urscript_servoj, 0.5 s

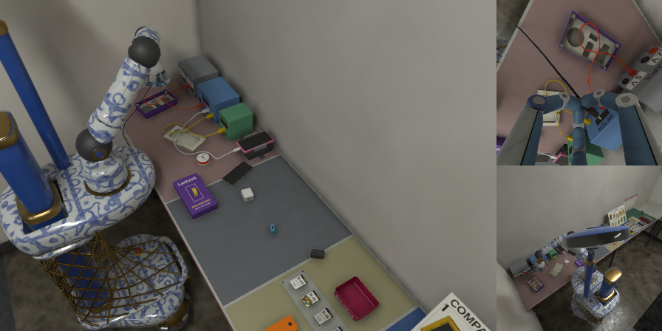R joints -1 41 64 100 -46 56 73, 407 368 194, 11 14 -98, 98 12 12, 1, tips 0 -5 133, 11 6 133, -7 3 133. Torso joints 550. Base. Camera 26 -1039 1180, 35 59 -73, 86 -51 0
servoj([-0.0251, 0.7189, 1.1125, 1.7438, -0.7949, 0.9803, 1.2664])
rq_move(254)
set_thumb([0.000, -0.005, 0.133])
set_index([0.011, 0.006, 0.133])
set_middle([-0.007, 0.003, 0.133])
set_torso([0.550])
set_base([0.000, 0.000, 0.0000])

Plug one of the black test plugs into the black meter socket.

servoj([-0.0547, 1.0189, 0.9440, 1.6438, -0.9940, 0.7550, 1.1312])
rq_move(255)
set_thumb([0.000, -0.001, 0.131])
set_index([0.004, 0.003, 0.129])
set_middle([-0.002, 0.001, 0.129])
set_base([0.000, 0.000, -0.0002])
